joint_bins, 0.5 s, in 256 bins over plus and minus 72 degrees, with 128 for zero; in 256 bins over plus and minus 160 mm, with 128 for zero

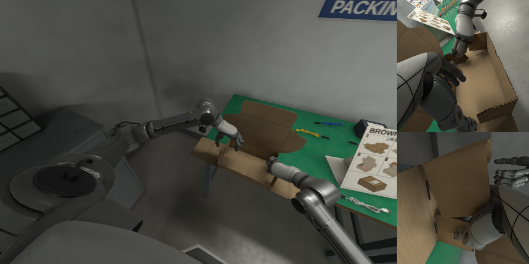R joints 18 36 -40 111 35 -32 -63, 644 -120 857, 83 9 -55, -8 100 3, 0, tips 17 41 134, 24 54 136, 7 54 135, -12 53 131. L joints 39 44 -40 112 74 -67 -20, 592 114 922, 2 -5 -100, -23 97 -5, 74, tips 11 -6 134, 25 -96 135, 7 -96 136, -11 -97 132. Torso joints 769. Base. Head 27 45. Camera 128 37 1470, 63 32 -71, 45 -89 0

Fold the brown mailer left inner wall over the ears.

128 128 128 128 128 128 128 0 128 128 128 128 128 128 128 128 128 128 128 128 100 146 154 126 160 145 92 183 128 128 128 128 128 128 128 128 128 128 128 128 128 128 128 128 128 128
